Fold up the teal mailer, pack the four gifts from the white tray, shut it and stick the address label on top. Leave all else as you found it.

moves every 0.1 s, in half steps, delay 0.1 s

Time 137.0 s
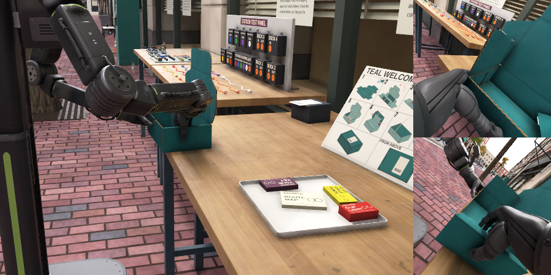C517 R480597580491598519468479593048t511505604i518565605m504565605r489565602l476563592e445548497 L458599619587541473475490404081t513519598i518403599m504403600r490401597l476404580e349560639

R497516508469500494500t502511500i500498500r500499500
R496516506474500501500t501514500i500497500
R500516504480500505500t502516500i500496500 Li500515505m500499500
R499516503484500507500i500498500r501499500 Lt502500500
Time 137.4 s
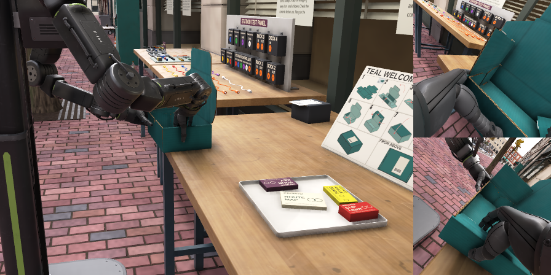C517 R480600581493600502468496595047t511505604i517564605m504565605r489564602l476563592e449547499 L458599619587540473475490404081t513519598i518403599m504403600r490401597l476404580e349560639

R499516503489500505500t501515500i500499500m500498500 L500500496
R498516501r500499500 Lt503500501
R500516500499500503500t501517499i500499500r500499500 L500500500
R502518495502500505500r500498500 L500500500i500514505
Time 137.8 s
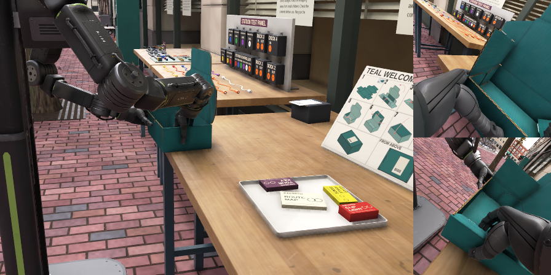C517 R480601580490599496468501595045t512506604i517563605m504564605r490563602l476563592e451547502 L457599619587540473474490404081t514520598i518403599m504402600r490401597l476404580e349560639

R503520492505500506500t500517499 L500500500
R503522492507502506500i500499500 Lt501499500
R504520489507502506500t500514499i500498500m500499500r500498500 Li500512504
R504520489507502506500t499512499 Lt500499500
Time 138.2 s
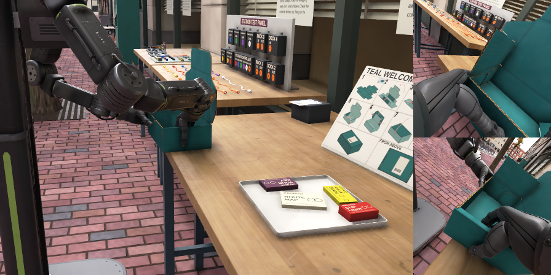C517 R480603579487599498468497595039t512511604i517562605m504564605r490562602l476563592e451548503 L457599620587540472474490404081t515520598i518405600m504402600r490401597l476404580e349560639

R504520489505502506500r500497500 Li501510504
R505514491501500508500t499508499i500498500 Lt499499500
Rt500511498i500494499m500496499r500497499l500498500 Li500509503
R503504497499500503500i500494499m500495500r500496499l500495500 Lt499500500
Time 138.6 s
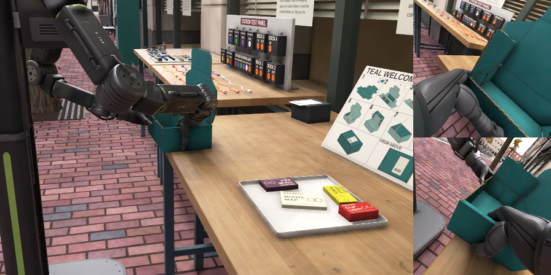C517 R481606578484599501468494595033t511516604i517560605m504563605r490560602l476563592e450548503 L457599620587540472474490404081t514519598i518405601m504402600r490401597l476404580e349560639

Lt499500500i500508502
Rt500510498l500496500 Li500507502
Li500506502
Li500505502
R499502498t500513498i500495499m500498499r500498500 Li500504501
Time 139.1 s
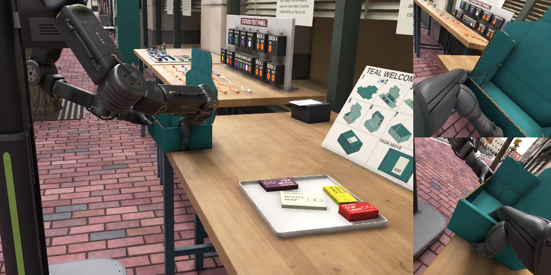C517 R481606577483599500468494595028t511517604i517557605m504559605r490558601l476558592e451548503 L458599619587540472474490404081t513519598i518405600m504402600r490401597l476404580e349560639

R502502490505502502500t502525493i500489497m500494498r500496499 Li499504501
R506502480511504504500t503534487i500484495m500492497r500495499 Lt501500500i499503501
R506502480513504505500t504534487m500492497r500494499 L500500496
R505502482516504506500t504535485i499481493m500489496l501497500 L500502491i499502501
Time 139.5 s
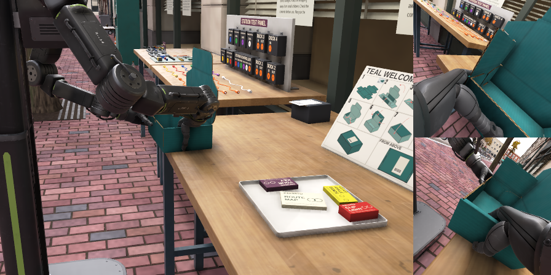C517 R482606576483598503468492595024t511520604i518556604m504557604r489557602l476557592e450548502 L458599619587540472474490404081t513519598i518405600m504402600r490401597l476404580e349560639

R502504490516504506500t504535485r501493498 L501502488t499500500i500501501
R501504493516504506500 L503502488
R501504497506502504500t504535484m500490497r501493498l500499500 L503502488i500501501
R500506500496502500500 L503502488
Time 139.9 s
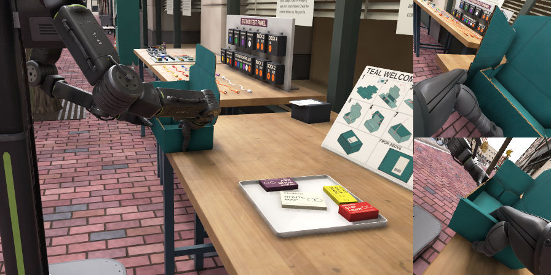C517 R482606575480597511470483594023t511520604i518555604m503556604r490556602l477555592e449548501 L458599618587540472474490404081t513519598i518403600m504402600r490401597l476404580e349560638

R499506503488500497500r500494499l500497499 Li499502501
R499506503482500495500
Li500504501
R499506503490500498500t504535484r500494498l501500500
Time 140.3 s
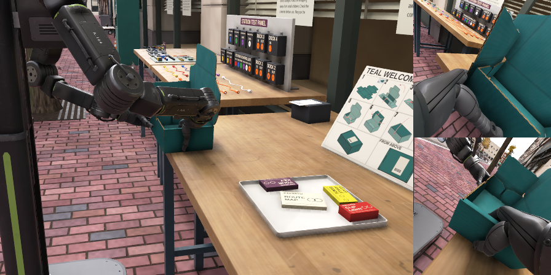C517 R482606575482598505469489595021t511521604i518554604m503555604r490555602l477553591e449548501 L458600617587541472474490404081t513519598i516400598m503401600r490401597l476404580e350560637

Li501505502
Li502506502
hold
Li502506503
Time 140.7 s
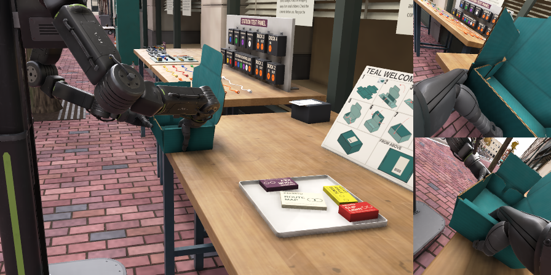C517 R482606575483599503469491595019t511522604i518553604m503554604r489554601l477553591e450548501 L458600617587541472474489404081t513520598i517401598m503400600r490401597l476404580e350560637

Li502506503
R498506501499500503500t503534484i499485494r501496499l500499500
R498504501507502506500 Li502507503m501502500
R499504498517502508500
R501504497522504510500
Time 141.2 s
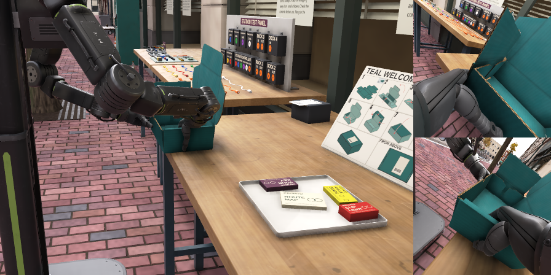C517 R482606575482598505469489594019t511521604i517552604m503553604r490553601l477553591e449548501 L458600617587541472474489404081t513520598i518401598m504401600r490401597l476404580e350560637

R500504496522504510500 Li500507503
R499504498510504507500
R499506503494502501500 Li498507503m499500500
R498506505480498496500 Lm499499500
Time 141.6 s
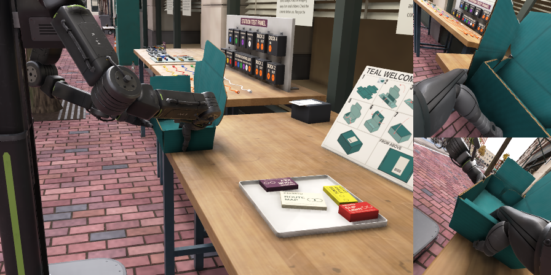C517 R482606574480597514470480593018t511521604i517552604m503553604r490553601l477552591e448549501 L458600617587540472474490404081t513520598i519402599m504402600r490401597l476404580e350560637

R497508508477498493500 Li499506503
R498506505480498496500
Li500506503
R497506503
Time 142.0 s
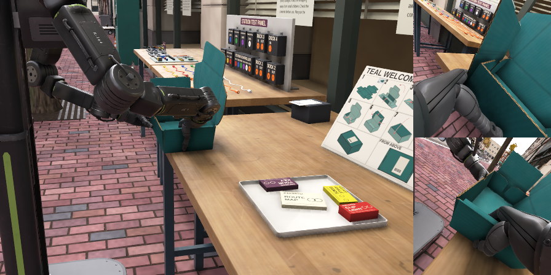C517 R482606575483598505469490595017t511522603i517552603m503553603r490553601l477552591e449548501 L458600617587540472474489404081t513519598i516401599m503401600r490401597l476404580e350560637

Li502507503
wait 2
R498504501504502505500 Li503507503
R500504500514502507500 Li504508504
R499502498522504510500
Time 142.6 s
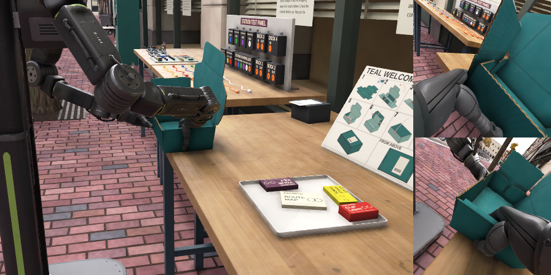C517 R482606575482598505469490595017t510522603i517552603m503553603r490553601l477552591e449548501 L458600617587540472474489404081t513519598i516401599m503401600r490401597l476404580e350560637

R499502498522504510500i500488496m501495498r500497500l500501500
R500502500510502507500
R499504503494500501500
R496504506480498496500r500496499e517490503 Li500502500
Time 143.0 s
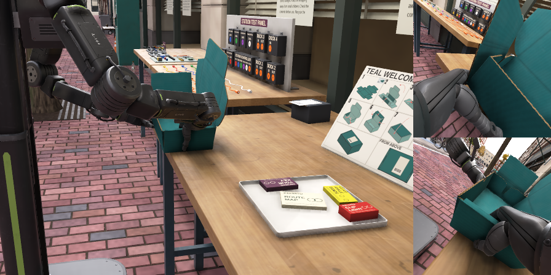C517 R482606574480597515471479593016t510523603i517551603m504552603r490552601l477553591e447549501 L458600617587540472474490404081t513519598i520407601m503401600r490401597l476404580e350560637

R496504506473498495500 Li499501500
R496504506478498495500i500487495l500499500 Li499499499
Li499499499
Rt503531485 Li500499499
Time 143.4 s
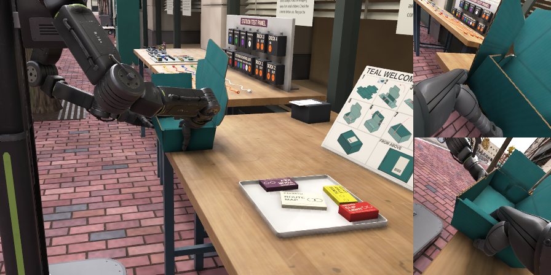C517 R482606575482598506469488594014t511525603i517551604m504552603r490552601l477553591e450547500 L458600617587540471474489404081t513519598i518406600m503401600r490401597l476404580e350560637

Rt503530486l501501500 Li501499500
hold
R497504503
Li502501501
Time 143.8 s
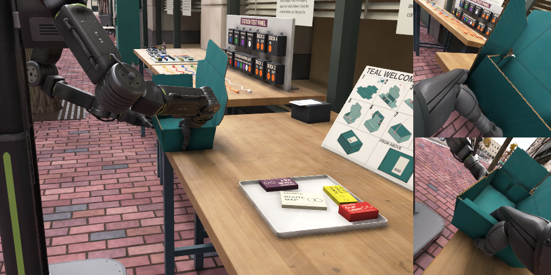C517 R482606575483598505469490595013t511526603i518551604m504552603r490551601l477553591e450547501 L458600617587540471473489404081t513519598i517402599m503401600r490401597l476404580e350560638

hold
R496504502499500503500
R498504501507502506500
R499502498517504508500 Li502502501
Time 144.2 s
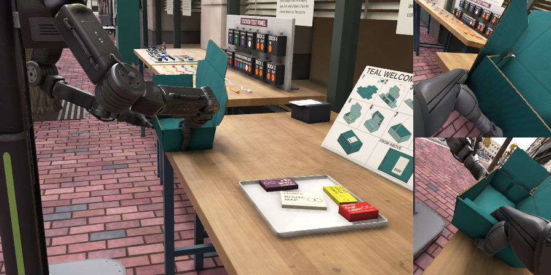C517 R482606575482598506469489594013t511525603i518551604m504552603r490551601l477553591e450547501 L458600617587540471473489404081t513519598i518401599m503401600r490401597l476404580e350560638

R499502498522504510500
R499502498r500496499l500499500
R498502501502500504500t504531485m500497499
R497504503486498498500r500497499 Li499501500
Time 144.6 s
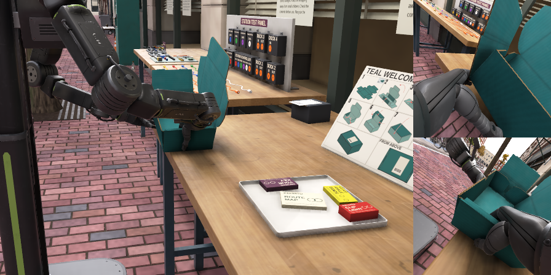C517 R482606575480597516471479593012t511526603i517550603m504551603r490550601l477553591e448548500 L458600616587540471473489404081t513519598i519402599m503401600r490401597l476404580e350560637

R496504506475498494500r500498499l500501500
R496504506475498494500t503529485 Li499500500
R496504506481498498500r500496499
hold
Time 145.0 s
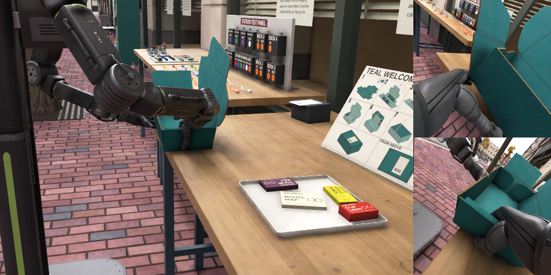C517 R482606575483598506469488594009t511529602i518550603m504551603r490550601l476553591e449548500 L458600617587540471474489404081t513519598i517401598m503401600r490401597l476404580e350560638

Rt503525487m500496499l501500500
L501498497
Rm500497499r501499500
Li501503501
L497498503
L491498513i502503502
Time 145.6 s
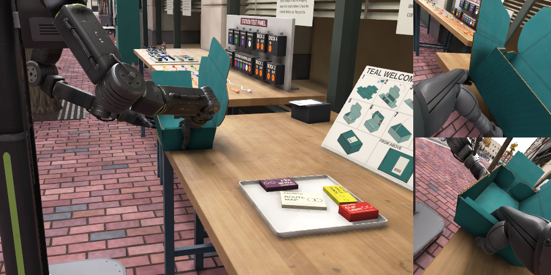C517 R482606575482598505469490594007t511530602i518549603m504550602r490549601l477553591e450547501 L458600617587540471473489404081t513519598i517401598m503401600r490401597l476404580e350560638

L482496528
L475496542
R498502501t503527486i499483494m500492498r500495498l500499500 L468492554
L464488565i499499499
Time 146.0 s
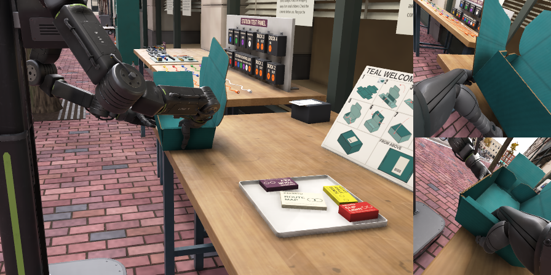C517 R482606575483598504469491595005t511532601i517549603m504550602r490549601l477553591e450547501 L456600620587540471473489404081t513519598i519404600m503401600r490401597l476404580e348559640

R499502498496500500500i500482493m500492498 L463484563i499498499
R501502497493500499500t504528485i502482492m500492497r500496499l501499500 L468484556
R502502499490500498500l501499500 L478488539
R500502500488500499500 L488492523
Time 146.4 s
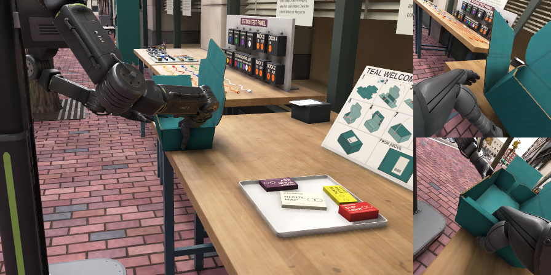C517 R482606575484599501468493594004t510531602i514548604m504548603r490547600l476552591e450547501 L451598630587541471473489404081t513519598i518402599m503401600r490401597l476404580e343555648

R500502500488500499500 L493496510
R499502498488500497500i503482491r501496499l500499500
R501502497490500498500
R501502497493500499500
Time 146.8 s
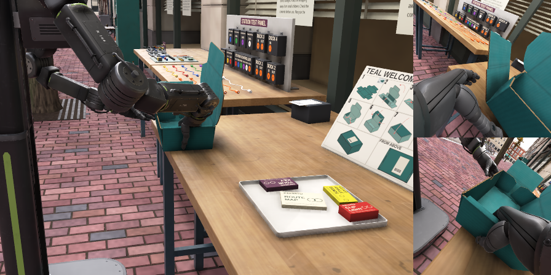C517 R482606575485599495467500595004t510531602i514548604m504547603r490546601l477551591e452547502 L450597632587540471473490404081t513519598i518402599m503401600r490401597l476404580e341553650

hold
hold
hold
L507500501502510499500t500501500m500499500r500499499l500499499
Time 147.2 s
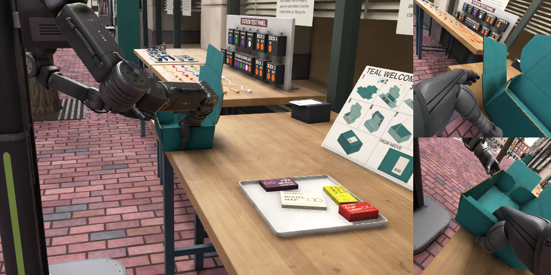C517 R482606575487599492467503594004t511531602i516548604m504547603r490546601l476550591e452546502 L450597633587540472473490404081t513519598i518402599m503401600r490401597l476404580e341553650

L516498506502522499500
L526498508504536500500
L535498508504542500500
L540498495504538498500
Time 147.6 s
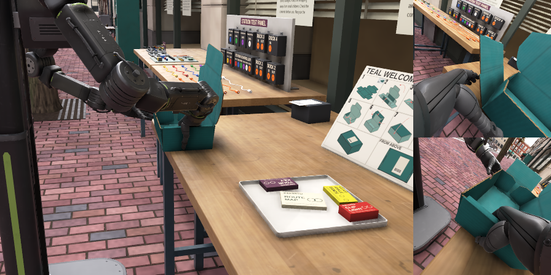C517 R482606575487599492467503594004t511531602i516548604m504547603r490546601l477550591e452546502 L452597633584540464465491407081t512520598i518402599m503401600r490400596l476403579e343553655

L545500482504528498500
L541502468503516501500
L535504462503506503500
L526506460502498505500i500499499
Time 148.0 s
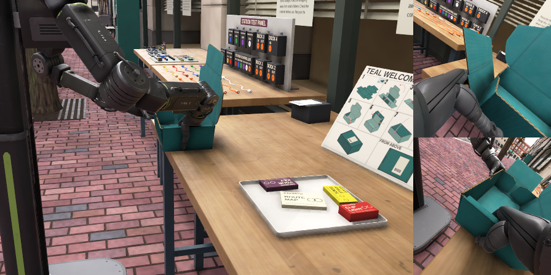C517 R482606575487599492467503594004t511531602i516548604m504547603r490546601l477550591e452546502 L458597631577541451450493414081t512520598i518402599m503401600r490400596l476403579e349553661

L518510461501492506500
L513510466499486507500
L509510472496484506500
L507508481
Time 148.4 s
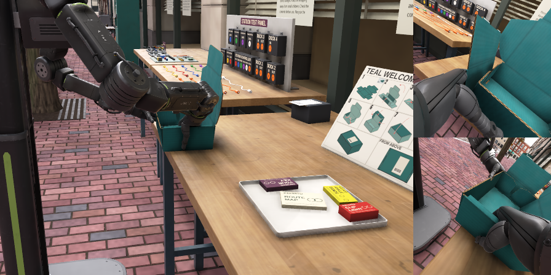C517 R482606575487599492467503594004t511531602i516548604m504547603r490545601l477550591e452546502 L461598625577543454452492413081t513521598i518400598m503401600r490400596l476403579e353557656

Li499501501
Li499502501
L499500498500498500500
Li500503501
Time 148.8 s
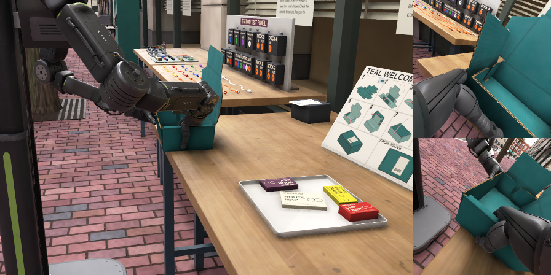C517 R482606575487599492467503594004t511531602i516547604m504547603r490545601l477550591e452546502 L462599623579544457457490410081t513521598i517399598m503401600r490400596l476403579e354559652

hold
Rt502529484r500497499l501499500
R497502499496500500500 L500502500498500501500i500503502
R497502499490500498500e515490504 L498502501496500502500
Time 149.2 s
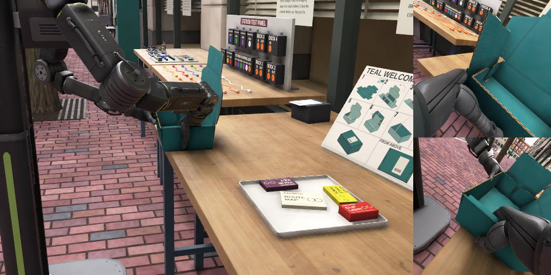C517 R482606575487599492467503594004t511531602i516547604m504547603r490545601l477550591e452546502 L462599623579544458458490410081t513521598i518400598m503401600r490400596l476403579e354559652

R498502501485498496500 L499504503
R498502501484498494500e523482507 L499504503496502502500
R498502501488498497500 Li500503502
hold
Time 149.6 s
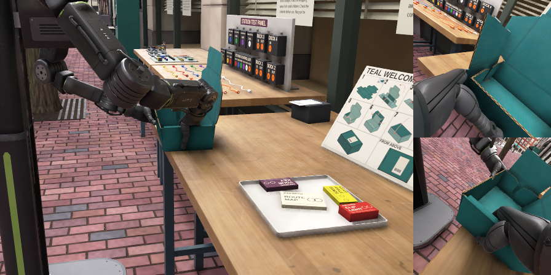C517 R482606575489598485466510593004t511531602i516548604m504547603r490545601l477549591e454545503 L462600623579544457458488410081t513521598i517401598m503401600r490400596l476403579e354559652

L500500496498500501500i501503501
R499502498497500499500 L500500491
L501500488498500501500i502503501
L500500487498500501500
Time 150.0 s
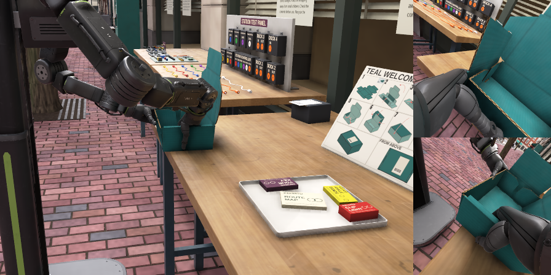C517 R482606575489598483466512593004t511531602i516548604m504547603r490545601l477549591e456544503 L463600623578544456458486410081t512520598i516401598m503401600r490400596l476403579e354559653

hold
L501500493
Li502504502
Lm500501500
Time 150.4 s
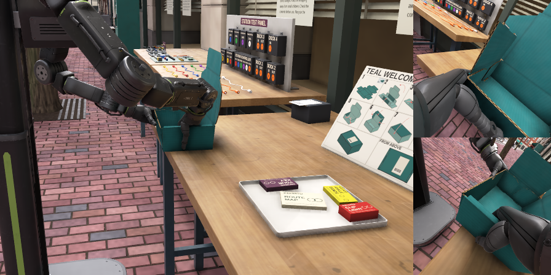C517 R482606575489598483466512593004t511531602i516548604m504547603r490545601l477549591e456544503 L463600622578544456458485410081t512520598i517400598m503400600r490400596l476403579e354559652

hold
Li502505502
Rt502529485l500499500
R500508500503502503500
R498514501509506505500 Li502506502
R498518501513508505500 Lm500501500
R498522501516508506500 Li502506503
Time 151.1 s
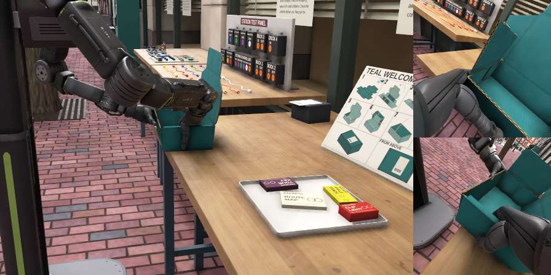C517 R482607575488598486467509594004t511530603i516547603m504546603r490544601l477548591e455544503 L463600622578544456458486410081t513521598i518401598m503400599r490400596l476403579e354559651

R498524501518510505500t507532482i500485494l500499500
R498526501517510508500
R498526501514508507500 Li499506503
R496528500 Li498506503
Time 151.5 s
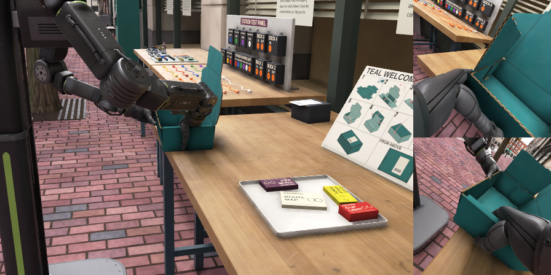C517 R482607576488599495470501596004t513528603i520544603m504544602r490543600l477547591e453545502 L463600622579544456458486410081t513521598i521401598m503401599r490400596l476403579e354559651

Li497506503
hold
Li497506503
Li497506502
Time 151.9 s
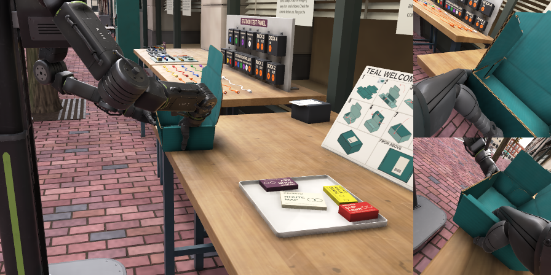C517 R482607576488599497471500596003t514527604i520543603m504543602r490543600l477547591e453545501 L463600622579544456458486410081t512520598i520401599m503401599r490400596l476403579e354559651

Ri496489494l501499500 Li497506502
Li497506502
hold
Ri501488494m500497499
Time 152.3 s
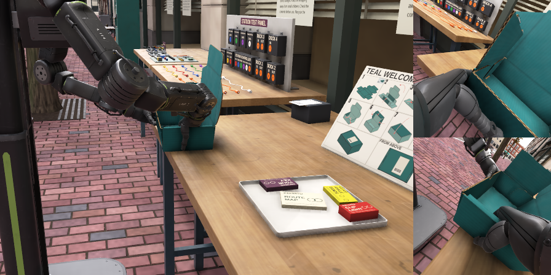C517 R482607576488599496470500596003t513528604i515544603m504544602r490543600l476546591e453545501 L463600622579544456458486410081t512520598i518401598m503401599r490400596l476403579e354559651

Rt504532483i502490495m500498499
R496526502507506510500t503528487i503492496m500499500r500501501
R496526502509506511500t503525489i502494497m500500501
R495528502511506510500t502523491i501495498m500501501 Lm500500501
R495528502512506512500t502522492i500496499
R494528505512508512500t502521493i500497499m500501500
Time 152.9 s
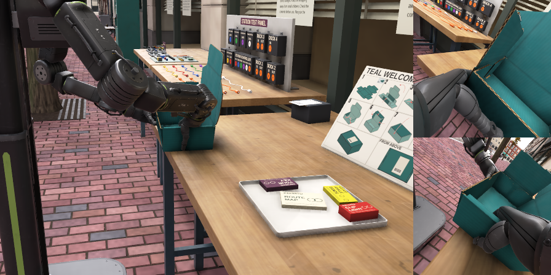C517 R482607576488599499471497596005t513526604i517544603m504544603r490544601l476546591e452545501 L463600622579544456458486410081t512520598i517401598m503400599r490400596l476403579e354559651

R494528505512508512500t501520493i500498499m500501500
R494526505510506513500 Lm500501500
R495528502t501520493
Ri500499500
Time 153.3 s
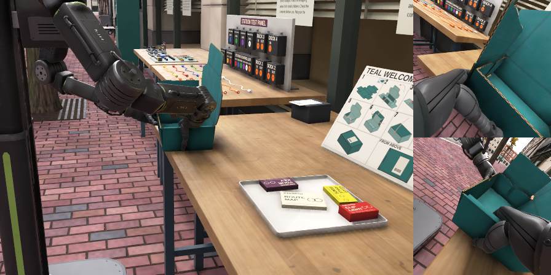C517 R482607577487599504472493596007t513524604i517543602m504545603r490543601l476546591e451546500 L463600622579544457458486410081t512520598i517400598m503400600r490400596l476403579e354559651

hold
Rm500501501 Li499507504
Li499508504
Rt501520494
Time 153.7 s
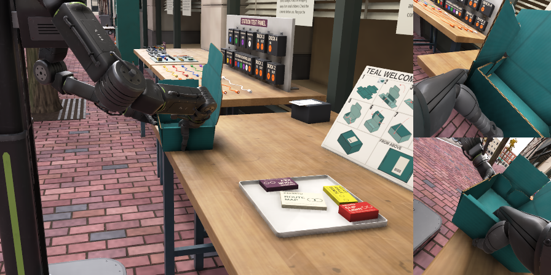C517 R482607577486599505472492596007t513524604i517542603m504545603r490543601l476546591e451546500 L463600622579544457458486410081t513520598i517400598m503400600r490400596l476403579e354559651

hold
Li500509504
hold
Li500510504
hold
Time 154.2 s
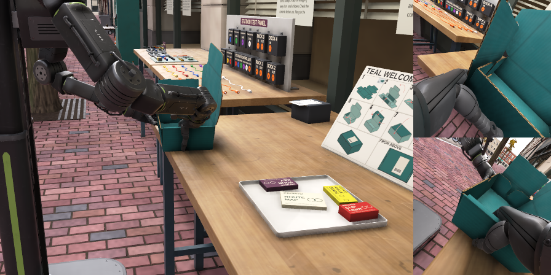C517 R482607577486599505472491596007t513524605i517542603m504545603r490543601l476546591e451546500 L462600622579544457458486410081t513521598i518400598m503401600r490400596l476403579e354559651

Rt502523492i500499499m500501500
R495526502495504509500t502528489i500496498m500499500 L502502499498500501500
R494522505488502508500 L502502504
R494520507483500506500 L501502508498498501500i499510504
R493516510480500505500 L502502510i499510503
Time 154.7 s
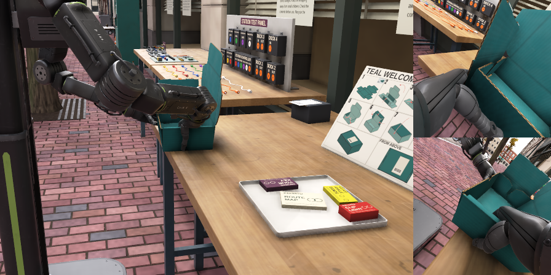C517 R482607576487599502472494596006t513525604i517542602m504544603r490544601l476546591e451546501 L462600622579544457459486410081t513521598i518401598m503401600r490400596l476403579e354559651

R493514510477500504500 L501500508
R493510510477500504500 Li501509503
R495510509482500504500i500494497 L501498502500500500500i502508503
L500500500i503507503
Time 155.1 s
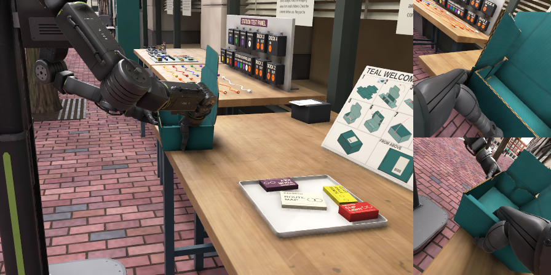C517 R482607577488599492471504596004t513527604i517545603m504544603r490543601l477546591e454545502 L463600623579544457460485410081t512520598i515403599m503401600r490400596l476403579e354559652

hold
Li503506503
hold
Li503507503
L497500499501502497500i503507503
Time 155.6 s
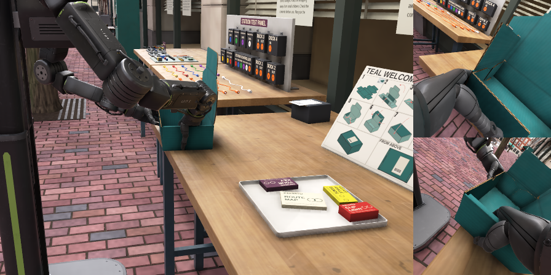C517 R482607577488599489471507595004t513528604i517545603m504544603r490543601l477546591e454545503 L463600624579544458460485410081t512520598i517402599m503401600r490400596l476403579e354559652

L491502504507510492500
L483504512516522486500
L477508517520530482500
L475510522523536478500i502506503
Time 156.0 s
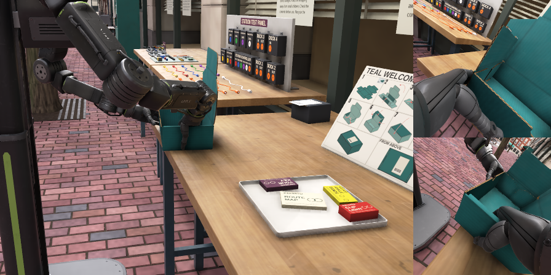C517 R482607577488599489471507595004t513528604i517545603m504544603r490543601l477546591e454545503 L462600625579543455454491411081t513520598i518403599m503401600r490400596l476403579e353558653

L475510522523536478500i501504502
L476508524525538478500t500497501i499500500m500503501r500502502l500502502
L483502525525536478500t500496502m500502501r500507504l500506505
L489494529525536478500t500493502i499501500
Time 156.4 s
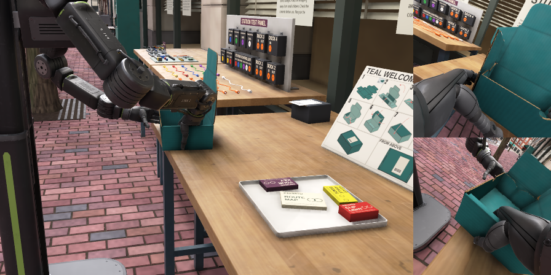C517 R482607578488599488471508595004t513528604i517546603m504545603r490543601l477546591e454545504 L458602628574540446438508422081t513519599i518404600m503402600r490401597l476404580e352555661

L497488532525536478500t500495502m500501500
L500486533523536478500t500496501r500502501
L502484532523538478500t500498501i500502501m500501500
L502484532523538478500t500498500r500501501l500501500
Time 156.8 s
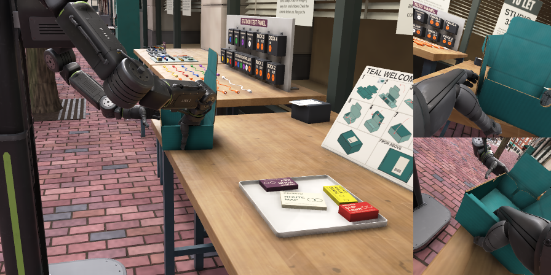C517 R482607578488599488471508595004t513529604i517546603m504545603r490543601l477546591e455545504 L457600633568539437427526437081t513513601i517405600m503404601r490407600l476409584e356550673

L504482533525536478500t500497501i500503502m500502501l500501501
L508482532525536478500r500501501l500501501
L511480528524536476500t500495502i500504502m500503502r500501501
L513478525525536478500t500498501i501502501r500502501l500502501
